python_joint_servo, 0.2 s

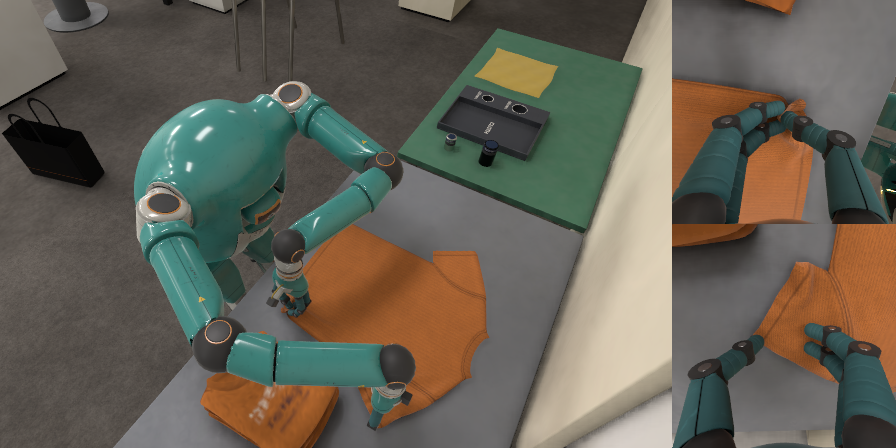R joints 107 55 -78 64 95 -85 -59, 644 -237 32, 0 1 -100, -4 100 1, 44, tips 0 -31 145, 12 30 147, -12 30 146. L joints 115 16 -77 100 -94 84 -71, 336 -153 29, -1 -8 -100, -100 -2 1, 0, tips 0 5 142, 12 -7 145, -12 -4 144. Torso joints 383. Base. Camera 710 -526 1000, -34 53 -78, 84 54 0
right.servo_j([1.876, 0.959, -1.362, 1.119, 1.655, -1.480, -1.038])
right.gripper.move(0.044)
right.move_thumb(0.000, -0.031, 0.145)
right.move_index(0.012, 0.030, 0.147)
right.move_middle(-0.012, 0.030, 0.146)
left.servo_j([2.013, 0.283, -1.337, 1.740, -1.634, 1.461, -1.241])
left.gripper.move(0.000)
left.move_thumb(0.000, 0.005, 0.142)
left.move_index(0.012, -0.007, 0.145)
left.move_middle(-0.012, -0.004, 0.144)
torso.move(0.383)
base.move(0.000, 0.000, 0.000)

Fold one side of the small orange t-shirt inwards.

right.servo_j([1.865, 0.950, -1.362, 1.109, 1.649, -1.469, -1.049])
right.move_index(0.012, 0.030, 0.146)
left.move_thumb(0.000, -0.012, 0.132)
left.move_index(0.012, 0.010, 0.137)
left.move_middle(-0.012, 0.009, 0.137)
